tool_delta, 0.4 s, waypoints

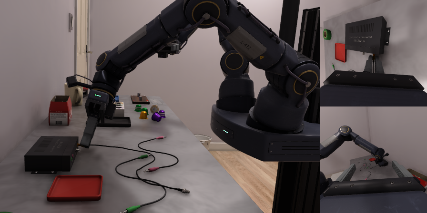R -14 -16 1088, -27 7 -96, -96 -1 27, 110. L -172 232 712, -18 83 -53, -12 52 85, 7. Camera 1058, 1 18 98, 100 -6 0

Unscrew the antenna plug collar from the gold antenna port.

R500500501500500500500 L498497504405499475493
